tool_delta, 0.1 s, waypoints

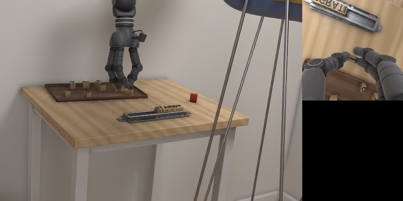R -48 387 1451, 10 97 -23, -68 -10 -73, 11, tips 0 -19 176, 15 10 176, -15 20 178. Base. Camera 1273, 3 29 96, 100 -9 0

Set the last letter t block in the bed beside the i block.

R554499516479491581489t500506498i500500500m500491497 B500500500
